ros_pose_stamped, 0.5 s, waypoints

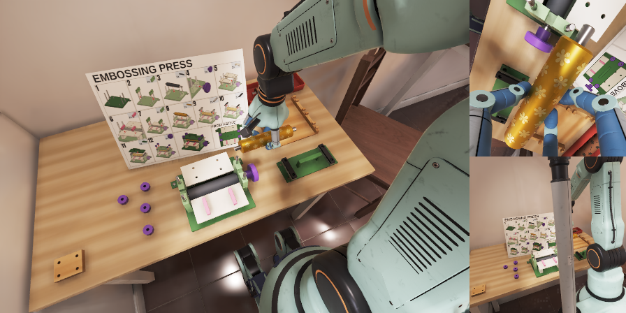R 331 -20 150, 1 -1 -100, 100 0 1, 31, tips 0 -31 147, 14 14 143, -14 14 143. Base. Head -22 60. Camera 39 185 642, 46 -19 -87, -37 -93 0
pose: {position: {x: 0.3311, y: -0.0196, z: 0.1497}, orientation: {x: 0.709, y: 0.705, z: -0.003, w: 0.006}}
gripper: {position: 0.0313}
thumb: {thumb_x: 0.0000, thumb_y: -0.0313, thumb_z: 0.1468}
index: {index_x: 0.0141, index_y: 0.0136, index_z: 0.1433}
middle: {middle_x: -0.0145, middle_y: 0.0137, middle_z: 0.1434}
base: {forward: 0.0000, left: 0.0000, turn_left: 0.000}
head: {pan: -0.383, tilt: 1.048}

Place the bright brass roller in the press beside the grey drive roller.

pose: {position: {x: 0.3063, y: 0.1001, z: 0.1533}, orientation: {x: 0.709, y: 0.705, z: -0.005, w: -0.002}}
gripper: {position: 0.0150}
thumb: {thumb_x: 0.0000, thumb_y: -0.0159, thumb_z: 0.1415}
index: {index_x: 0.0093, index_y: 0.0055, index_z: 0.1401}
middle: {middle_x: -0.0094, middle_y: 0.0056, middle_z: 0.1400}
head: {pan: -0.382, tilt: 1.046}
